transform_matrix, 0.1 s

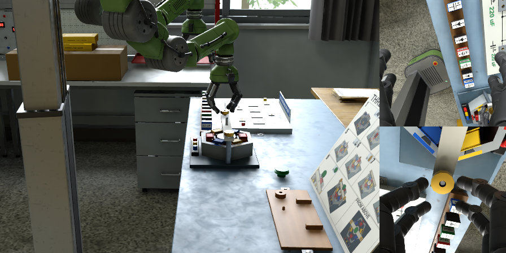R 438 153 121, 0 0 -100, -100 -8 0, 35, tips 18 -25 147, 18 26 147, -18 25 146, -18 -25 146. L 390 442 241, 0 0 -100, 88 -48 0, 126, tips 18 74 147, 18 -74 147, -18 -74 147, -18 74 147. Base. Camera 66 -1301 574, 16 93 -33, 98 -17 0
right matrix: 0.075 -0.997 -0.001 0.438 -0.997 -0.075 -0.002 0.153 0.002 0.001 -1.000 0.121; gripper: 0.035; thumb: 0.018 -0.025 0.147; index: 0.018 0.026 0.147; middle: -0.018 0.025 0.146; ring: -0.018 -0.025 0.146
left matrix: 0.478 0.878 -0.001 0.390 0.878 -0.478 0.000 0.442 -0.001 -0.001 -1.000 0.241; gripper: 0.126; thumb: 0.018 0.074 0.147; index: 0.018 -0.074 0.147; middle: -0.018 -0.074 0.147; ring: -0.018 0.074 0.147
base: 0.000 0.000 0.000

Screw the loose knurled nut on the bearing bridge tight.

right matrix: 0.549 -0.836 -0.001 0.430 -0.836 -0.549 -0.003 0.150 0.002 0.003 -1.000 0.121; thumb: 0.018 -0.026 0.147; middle: -0.018 0.024 0.146; ring: -0.018 -0.024 0.146
left matrix: 0.478 0.878 -0.001 0.390 0.878 -0.478 0.000 0.442 0.000 -0.001 -1.000 0.241
